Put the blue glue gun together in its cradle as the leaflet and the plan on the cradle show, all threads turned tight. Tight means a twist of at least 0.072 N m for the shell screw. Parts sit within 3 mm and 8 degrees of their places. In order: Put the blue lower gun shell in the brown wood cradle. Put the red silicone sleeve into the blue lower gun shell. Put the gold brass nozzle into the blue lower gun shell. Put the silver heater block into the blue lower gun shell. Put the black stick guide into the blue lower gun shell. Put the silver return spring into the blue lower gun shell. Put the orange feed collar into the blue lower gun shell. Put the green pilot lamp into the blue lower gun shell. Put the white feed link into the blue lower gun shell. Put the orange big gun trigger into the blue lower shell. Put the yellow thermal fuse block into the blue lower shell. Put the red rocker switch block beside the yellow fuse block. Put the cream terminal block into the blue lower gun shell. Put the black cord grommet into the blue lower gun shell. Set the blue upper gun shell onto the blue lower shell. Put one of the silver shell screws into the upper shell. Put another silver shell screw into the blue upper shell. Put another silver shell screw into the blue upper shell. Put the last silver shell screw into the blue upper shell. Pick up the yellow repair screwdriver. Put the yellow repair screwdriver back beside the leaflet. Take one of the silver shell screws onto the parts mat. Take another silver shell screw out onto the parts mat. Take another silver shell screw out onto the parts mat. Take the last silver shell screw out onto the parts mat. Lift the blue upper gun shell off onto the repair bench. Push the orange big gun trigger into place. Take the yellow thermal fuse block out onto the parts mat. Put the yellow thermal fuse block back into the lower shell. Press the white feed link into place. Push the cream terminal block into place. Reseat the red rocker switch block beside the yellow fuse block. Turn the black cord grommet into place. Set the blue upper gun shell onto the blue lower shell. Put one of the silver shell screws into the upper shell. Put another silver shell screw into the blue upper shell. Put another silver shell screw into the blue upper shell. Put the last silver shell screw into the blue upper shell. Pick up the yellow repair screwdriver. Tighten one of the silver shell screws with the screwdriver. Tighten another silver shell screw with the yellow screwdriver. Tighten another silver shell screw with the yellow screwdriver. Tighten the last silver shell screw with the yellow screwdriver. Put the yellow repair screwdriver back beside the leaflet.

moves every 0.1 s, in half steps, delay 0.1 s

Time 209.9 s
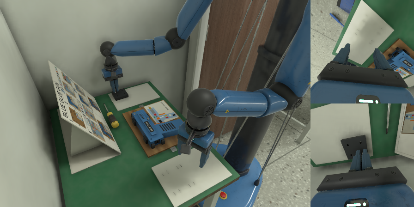C539 R445654471501600499412500453008e524585476 L530638349500600500422500562070e604595377

R500510500
R500510500
R500506500
hold
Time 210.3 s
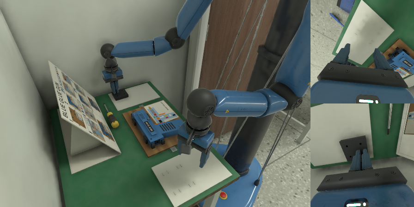C539 R445657470501600499412501453008e524585476 L530638349500600500422500562070e604595377

hold
R502500500500500500510
hold
hold
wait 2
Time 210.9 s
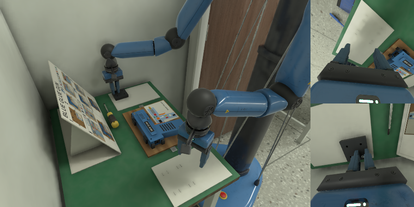C539 R446657470501600499412500453018e524585476 L530638349500600500422500562070e604595377

hold
hold
hold
hold
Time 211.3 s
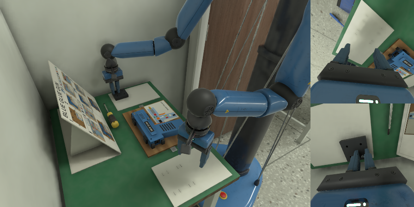C539 R446657470501600499412500453018e524585476 L530638349500600500422500562070e604595377

hold
R500474500
R502448496500498500500
R514436478500492500500
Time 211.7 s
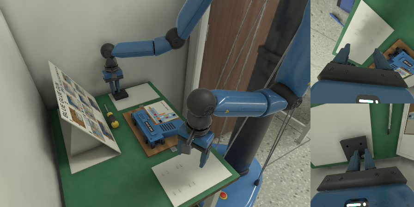C539 R446655470501600499412500453018e524585476 L530639349500600500422500562070e604595377

R528440456500486500500
R541464432500480500500
R551488414500474498500
R555500407500472498500
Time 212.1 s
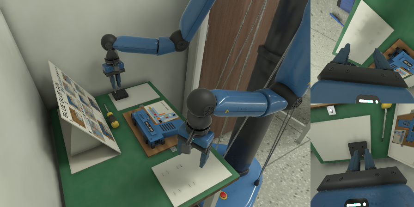C539 R451643461500600499417500445018e530588473 L530638349500600500422500562070e604595377

R555502407500472500500
R557500407498472500500
R555498407498472500500
R553500409500472500500
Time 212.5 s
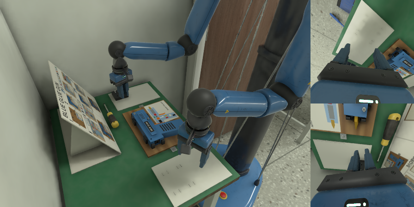C539 R464643440501600500431500428018e538590468 L530639349500600500422500562070e604595377

R551502416500474500500
R535514442500482500500
R520524468500490500500
R508518488498496500500
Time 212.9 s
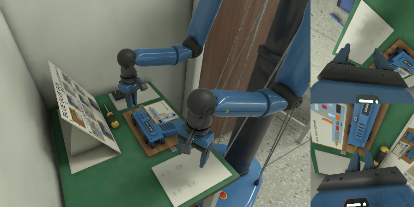C539 R474644423500600500445501416018e542591464 L530638349500600500422500562070e604595377

hold
hold
hold
hold
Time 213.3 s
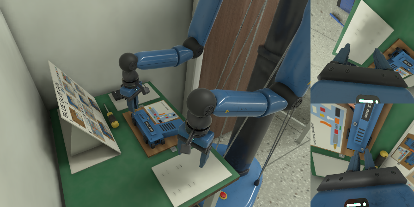C539 R475646422500600500447500415018e543591464 L530638349500600500422500562070e604595377

hold
hold
R498508500
R498518498
